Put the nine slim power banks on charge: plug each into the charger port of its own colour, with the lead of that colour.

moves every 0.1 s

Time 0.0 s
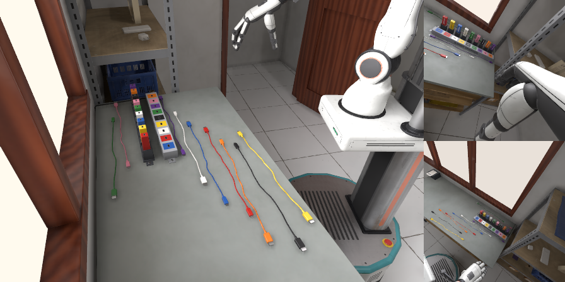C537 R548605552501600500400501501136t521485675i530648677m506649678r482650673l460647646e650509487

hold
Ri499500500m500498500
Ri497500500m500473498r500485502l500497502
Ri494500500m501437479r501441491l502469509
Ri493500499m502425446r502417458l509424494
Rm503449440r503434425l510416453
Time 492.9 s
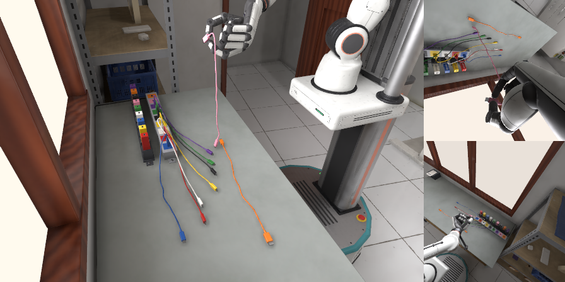C537 R497571471404508475524567430001t525550655i528580658m509564589r486561579l468559572e645495503

R492510518
R491510520500500501500
R491510522
R491510523
R490509524500501501500
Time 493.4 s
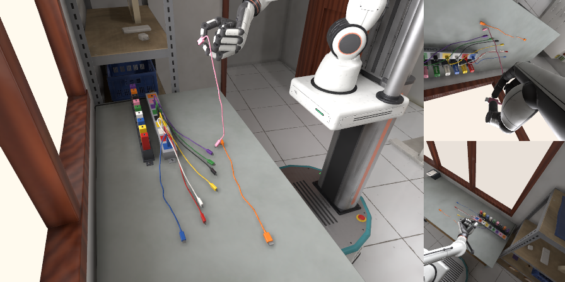C537 R492577482404507474524567430001t525550655i528580658m509564589r486561579l468559572e634493501

R489508524
R489508524
R490508523500501500500
R490508522
R491507520
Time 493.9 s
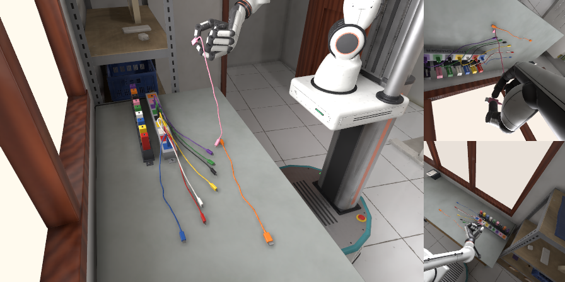C537 R486581495404506474523567429001t525550655i528580658m509564589r486561579l468559572e622492503

R492506518
R493505516
R495505513
R496504510
R497503508
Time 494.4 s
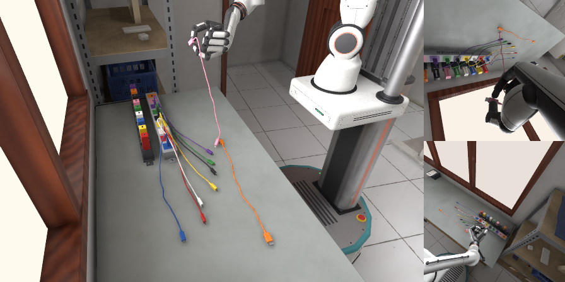C537 R483584502403506475523567429001t525550655i528580658m509564589r486561579l468559572e614492506

R498502506500501500500
R498501504
hold
hold
R501499500
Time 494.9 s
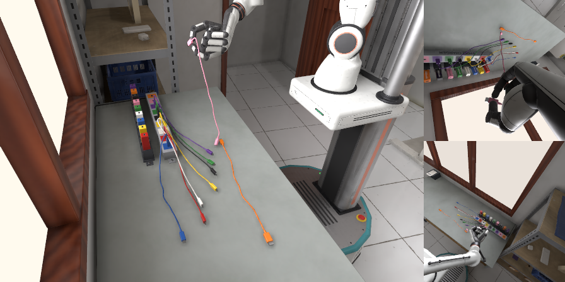C537 R482585503403506475522567429001t525550655i528580658m509564589r486561579l468559572e613492507

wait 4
R501499500
hold
hold
hold
R500500499
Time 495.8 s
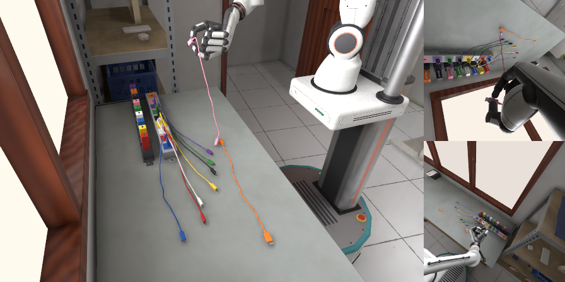C537 R483585503403506475522567429001t525550655i528580658m509564589r486561579l468559572e613492507

R498499498500501500500
R497499496500503501500
R495499495500504501500
R493499493500505500500
R492499492500507500500
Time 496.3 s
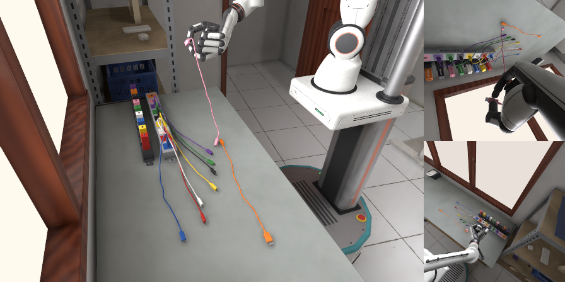C537 R479584501402506482517567428001t525550655i528580658m509564589r486561579l468559572e614492506

R490499490500509501500
R489499489500509501500
R487498487500510500500
R486498486500512500500
R486499485500512500500
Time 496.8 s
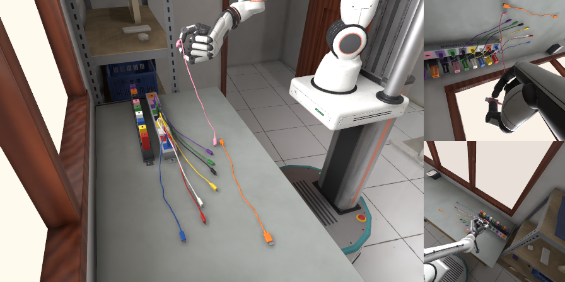C537 R472584495400505503501567426001t525550655i528580658m509564589r486561579l468559572e616492505

R486500485500511499500
R487499487500510499500
R489499488500509499500
R491499490500507499500
R493500491500506499500
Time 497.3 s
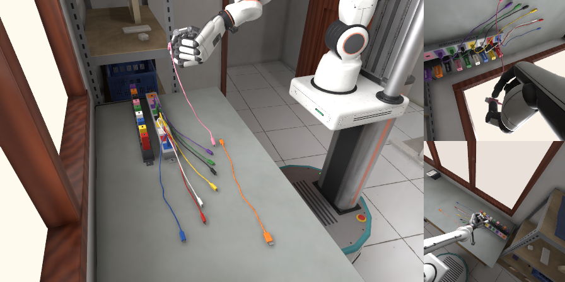C537 R465584490402506520490568427001t525550655i528580658m509564589r486561579l468559572e614492504

R495499494499505499500
R496499495499503499500
R497500497
R499500498500501500500
R500499499
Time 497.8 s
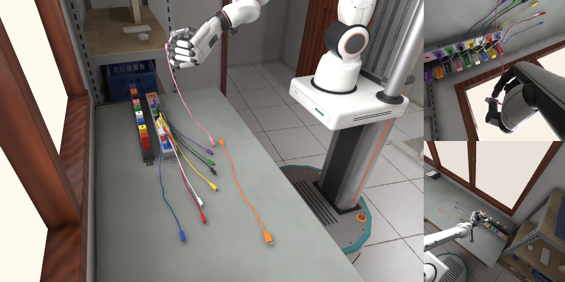C537 R463584488403508524487567427001t525550655i528580658m509564589r486561579l468559572e611492503

hold
hold
hold
hold
hold
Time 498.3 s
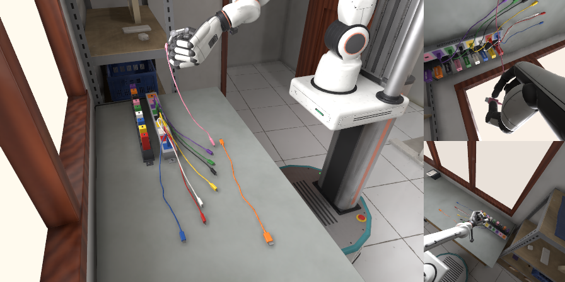C537 R463584488403508524487567427001t525550655i528580658m509564589r486561579l468559572e611492503

R500501501
R500501502
R499502504
R498504506
R497506507
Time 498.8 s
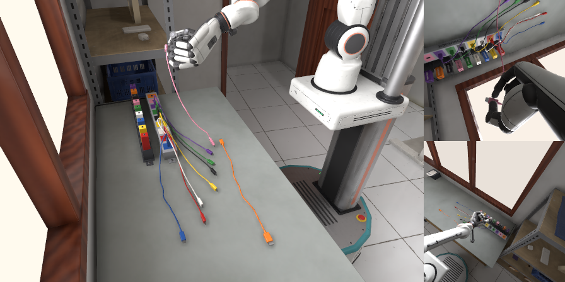C537 R462586490403508524487567427001t525550655i528580658m509564589r486561579l468559572e610492503

R497506508500499500500
R496507510
R495509512500499500500
R494512513
R493513514499499500500
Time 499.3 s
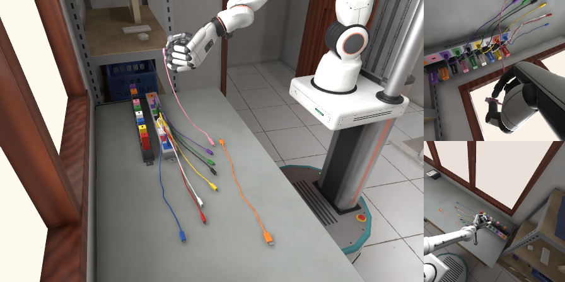C537 R459591495403508523488567427001t525550655i528580658m509564589r486561579l468559572e604493504

R493515516498498500500
R492517517498498500500
R492518517498499500500
R492519516497499499500
R491520517495498499500
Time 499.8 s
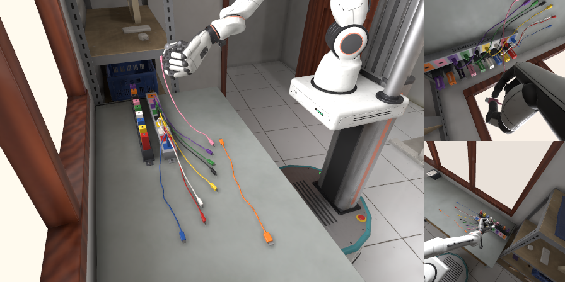C537 R455601504402510519492563423001t525550655i528580658m509564589r486561579l468559572e593496506

R490521518494498498500
R491523518493498498500
R492524518491499498500
R492526518489499497500
R492526518488498496500
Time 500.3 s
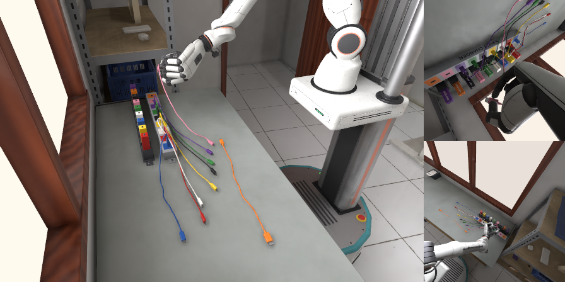C537 R449615513403518514497549413001t525550655i528580658m509564589r486561579l468559572e578503514

R492526517488498496500
R491525517487498495500
R491525516486497495500
R491525515486496495500
R491524512486495495500
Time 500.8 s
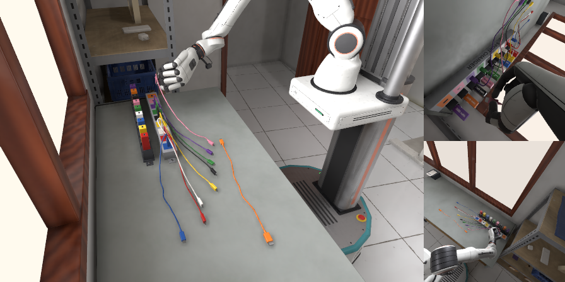C537 R444630521404529502506525403001t525550655i528580658m509564589r486561579l468559572e563515526

R491522511487494495500
R492520510488494495500
R493518508490494496500
R493515505492494497500
R493512504493495497500
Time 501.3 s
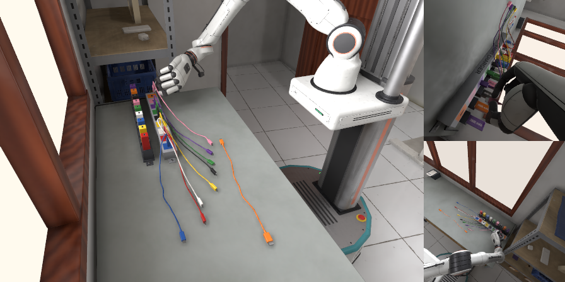C537 R440641525408537484518505402001t525550655i528580658m509564589r486561579l468559572e552532536

R494509503494496498500
R496507502496496499500
R498505501497497499500
R499503501
R500500501500499500500
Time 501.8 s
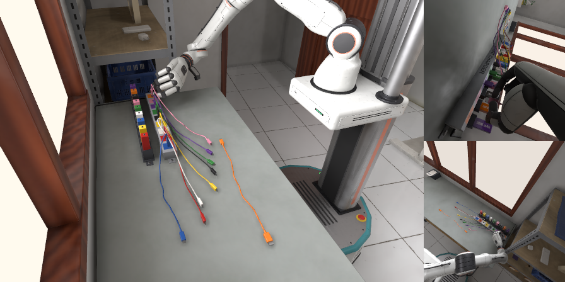C537 R437645525410538477524498403001t525550655i528580658m509564589r486561579l468559572e548541540

hold
hold
R501499499
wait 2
R502498499
hold
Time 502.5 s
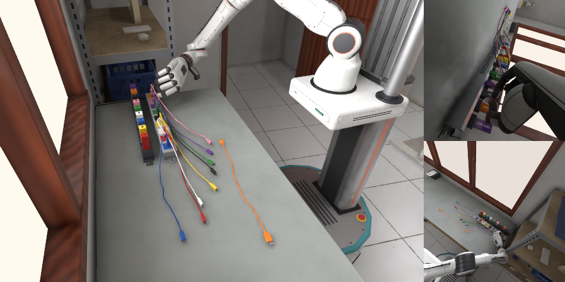C537 R438645525410538477524498403001t525550655i528580658m509564589r486561579l468559572e548541540

hold
hold
R501501500498500501500
R502504500496499501500
R502507500495499501500
R502507500496499501500
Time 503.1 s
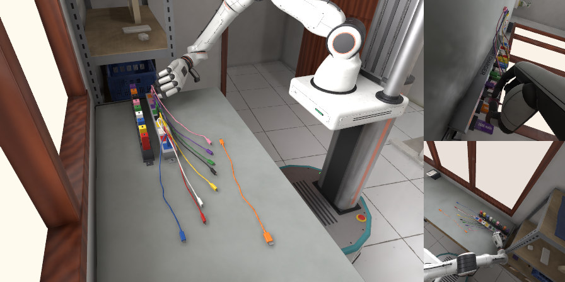C537 R438647525410536474525494403001t525550655i528580658m509564589r486561579l468559572e547544541

R502507500497499501500
R501505500
R501503499
R501502499
R501502499
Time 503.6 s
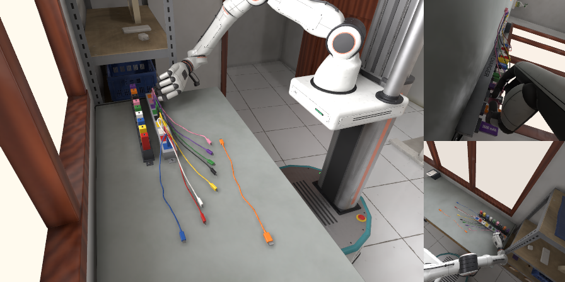C537 R438650525410535473526491404001t525550655i528580658m509564589r486561579l468559572e546548543

R501501500
R502501500
R501501500
R501501500
hold
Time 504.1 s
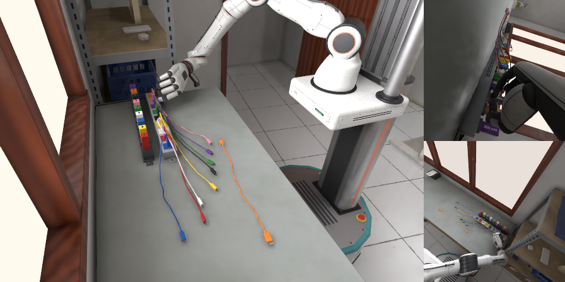C537 R438650525410534473526491404001t525550655i527580658m509564589r486561579l468559572e546549543

hold
Rt503522489i503479487r500500501l501500501
Rt504526486i504475483
R501501499t504527485i505474482
R501501499r500501499
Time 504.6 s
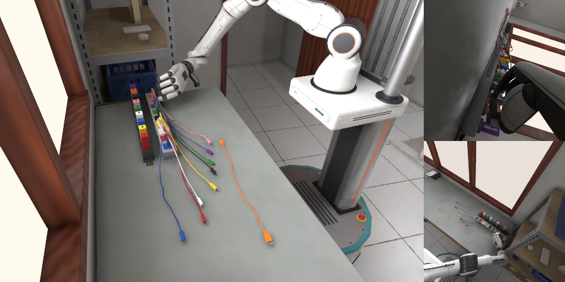C537 R438651525410535473526491404001t523550656i526580658m509564589r486561580l469559573e546549543

R501502499i506474483
R501503499
hold
hold
R500503499501500500500
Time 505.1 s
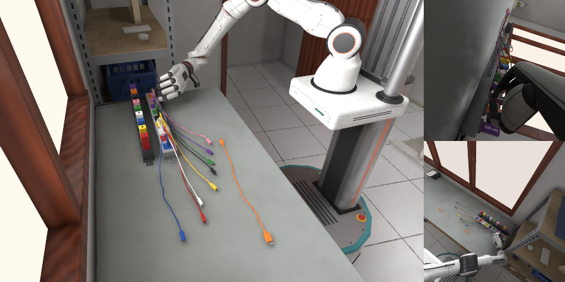C537 R438651525410534473526492404001t523550656i526580658m509564589r486562580l469559573e546549543

R501504499
R501505499501500500500
R501506499502500500500
hold
hold
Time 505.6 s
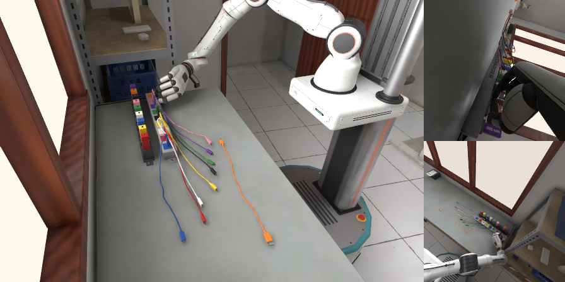C537 R438653525410535473526494404001t521550656i526580658m509564589r486562580l469559573e545549542

hold
R501500500
Rt504517492i503484491
R501499500t501503499i501497499
Rt500499500i500501500
Rt500498500i500502500
Rt500497500i500503500
Rt501495500i499506500m500499505r500498503l501498503
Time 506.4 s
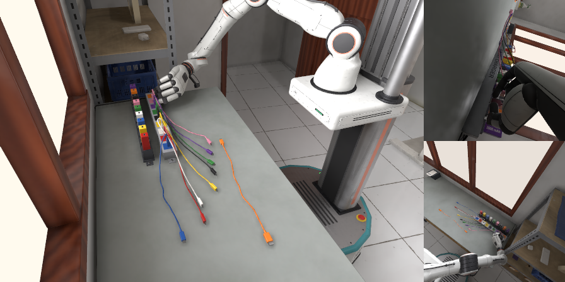C537 R438653525410535473526494404004t521548656i526582658m509564589r486562580l469559573e545549543

Rt502498499i499505499m500499508r500498504l501497504
Rt502500499i500502499m500500508r500497509l501498507
Ri500500499m499500508r500499506
Rt501501500m499500503r500500505l500500503
R501496500501499502500m500500503r500500503l500500502
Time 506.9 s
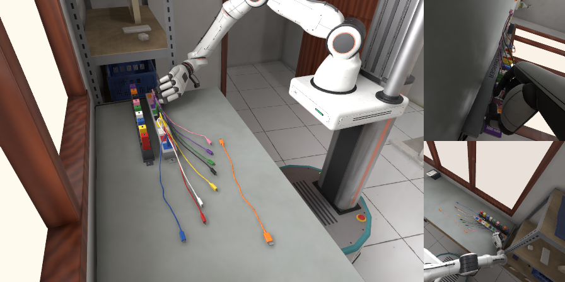C537 R438653525410535473526494404007t524547655i525587657m509563600r486559589l469556580e546549543

R501490501503497504500m500500503r500500503l500500502
R500485501504496506500r500500503l501500502
R497483500506494508500m500500503r500499502l501500502
R495487499506494508500t500501499m500499503r500499502l501499502
R494492498503497505500t501506498i501495498m500499500r500499499l501500500
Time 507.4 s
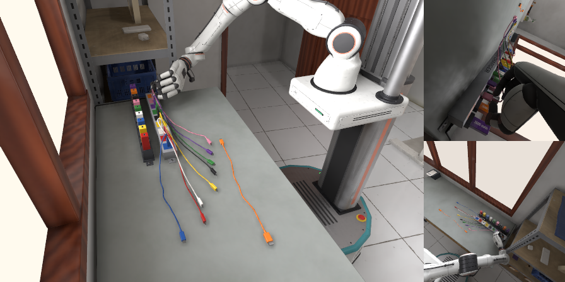C537 R436646525409526468535506406005t524547654i525586657m509562605r486558593l470555584e546547542

R496496497501499502500t500501499i500499499m500500501r500499501l500500501
R498498498t501506498i501494498m500500498r500500498l500500499
Rt500499500i500500501m500500501r500500501l500500501
Rt501504499i501495499m500500498r500501498l501500499
Rt499497502i499502502m500500502r500500501l500500501
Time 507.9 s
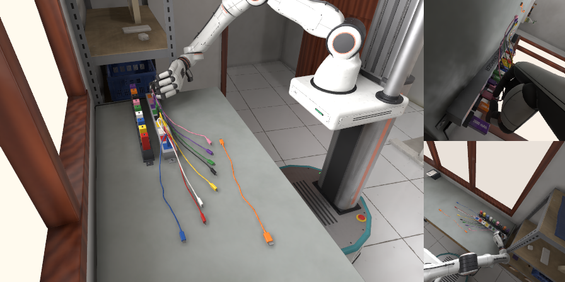C537 R435645525409526468535507407000t525552653i526582655m509561603r486558592l470556583e546548542

Ri499502501l500500501
Ri499503501
hold
hold
hold
R500498499t500502500i500499500
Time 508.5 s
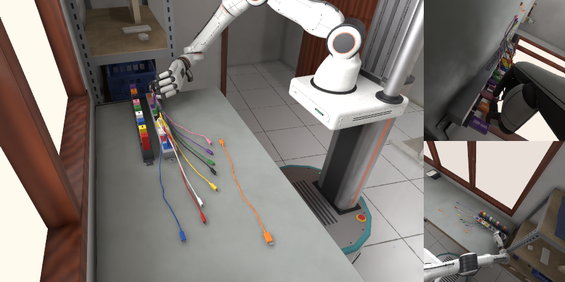C537 R435645525409526468535507407002t524549655i525584657m509561606r486557593l469556584e546548542

Rt500506500i500495500
R500499499
Rt500504500i501495500
Rt500503500i500500499
Rt500500499i500498499
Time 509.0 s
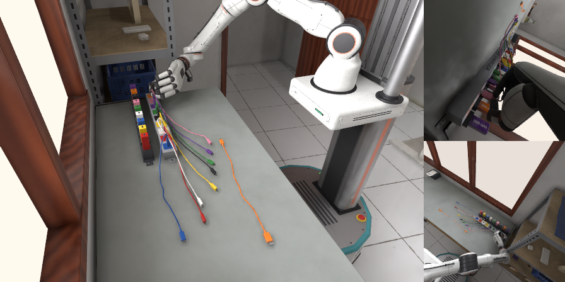C537 R434645524409526468535507407000t524555655i526580657m509561605r486557593l469556584e546548542

Rt502510494i502489494m500501497r500500498l501500498
Rt503518489i504480489m500499495r500500496l501501496
Rt504523487i505477486m500500495r500500496
Rm500500495r500500496l501501496
Rm500500495r499500496l501501497
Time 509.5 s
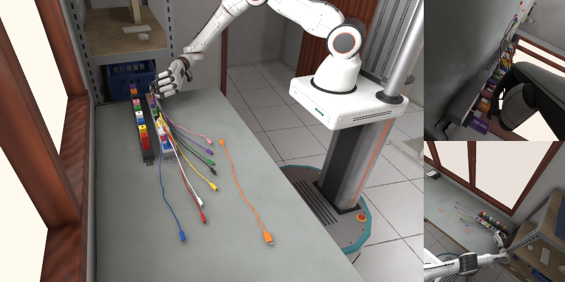C537 R434645524409526468535507407000t525558653i526577655m509562598r486557588l470557579e546548542

Rm500500496r499500496l500501497
Rm500500496r500501496l500501497
Rm500500496r500501496l500501497
R501501500500500500500m500500496r500501496l500501497
R501503500
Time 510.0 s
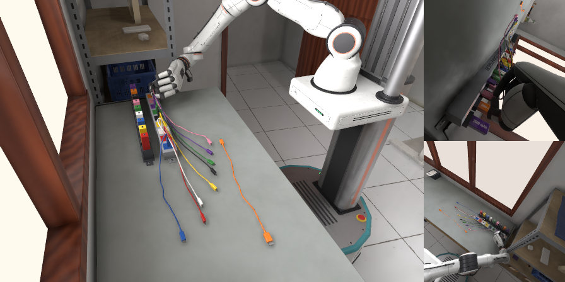C537 R434645524409526468535507407000t525558653i526577655m510562592r486558582l469559574e546548542

R501505500499500500500m500502498r500502498l500501498
R501507501
R501508501499500500500m500502498r499502498
R501509501499500499500
R501510501
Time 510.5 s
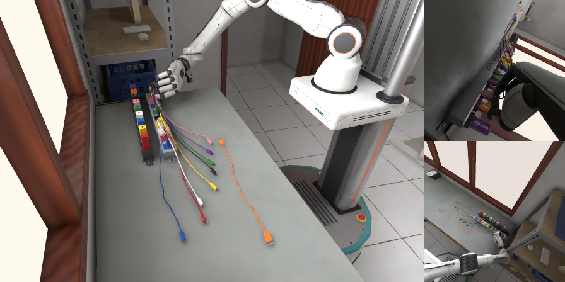C537 R434646524409526467535505406000t524559652i526577655m510564589r485560580l469560573e545550542

hold
hold
hold
R502504500i505478487r500501500
R502502500t503516491i504482489m500499502r500500501l501499501
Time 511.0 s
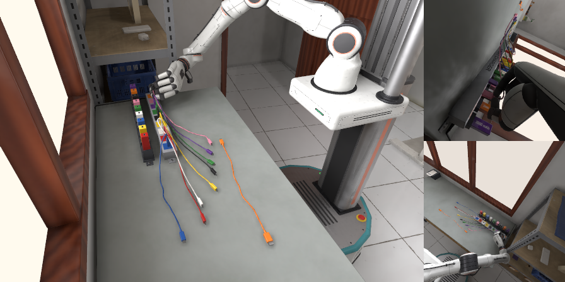C537 R434646524409527467535504406000t524559652i526577655m510564589r486561580l469560573e545550542

R502500500500500501500t502505497i502493496m500500503r500500505l500500504
Rt500494501i499503500m499498509r500497512l501497509
R501499500t500492502i499506501m499498514r500498507l501498506
R501498500t500492503i499506502l500499503
R503498500i499505502m500501507r500500503l500500502
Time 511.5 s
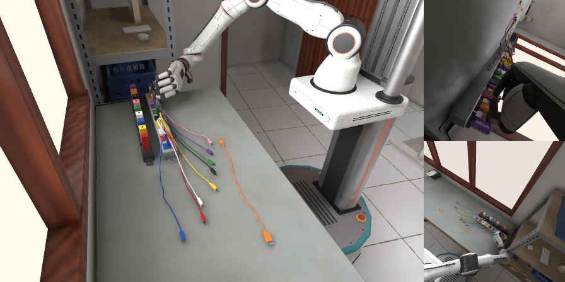C537 R434646525409526468535504406001t524550655i526583657m509561604r486558589l469557580e545550542

R505498500t500499500i499504501r500499504
R505498500i499502500r500500503l501500502
Ri500500499r500500502l501499502
Ri500498499
Ri500498500
Rl500500501
R504498500
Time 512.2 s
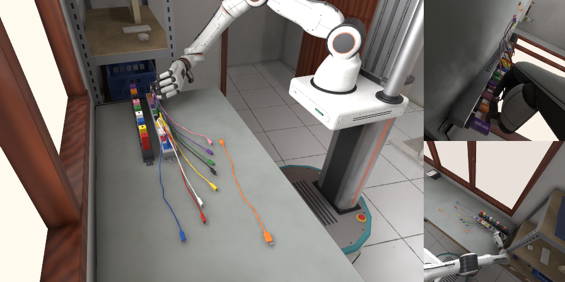C537 R435646525409526467535504406002t524550654i525584657m509562605r486557594l470556584e546549543

R509495502
R519486506
R528477508500501498500t500497501i500503500
R533469504498503495500t500493500i499506499
R533467496496506492500
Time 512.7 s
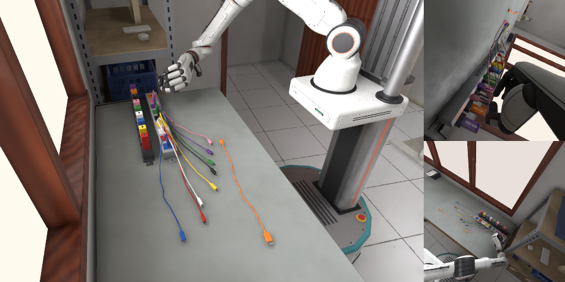C537 R445639528409528469533503406005t524548655i525586657m509562606r486557594l469556585e553536543

R529473489495508489500
R525480483494509487500t500499500
R522485481494510486500
R522487481494510487500
R521487482494510487500
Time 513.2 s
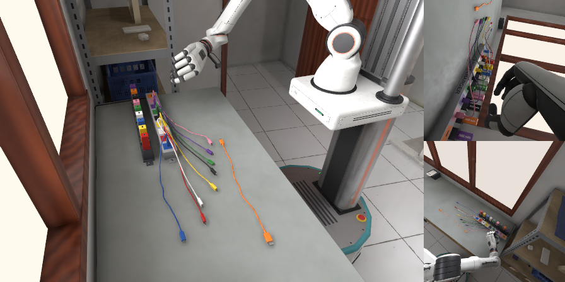C537 R460628520413547482513487402012t524543654i525590656m509562606r486557594l469556585e565517534

R521487482494511487500
R520488481494510487500
R519491480494510487500
R515493480494510487500
R514495478494510487500
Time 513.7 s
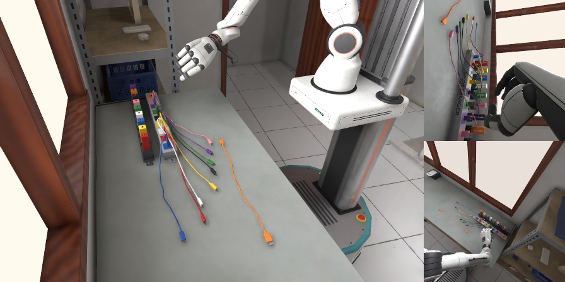C537 R470624510425566493488476404012t524543654i525590656m509562606r486557594l469556585e577505523

R511497477494510486500
R509499476494510486500
R508500475494510487500
R508501475494510487500
R508501476494510487500
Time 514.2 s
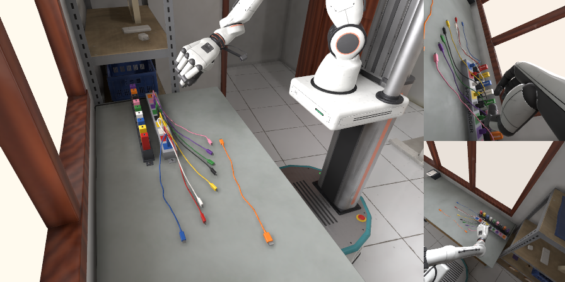C537 R476625498444583498462472412012t524543654i525590656m509562606r486557594l469556585e585499514

R508500476495510487500
R508500475495510486500
R507500476494510487500
R507501476494510487500
R507501476494510487500
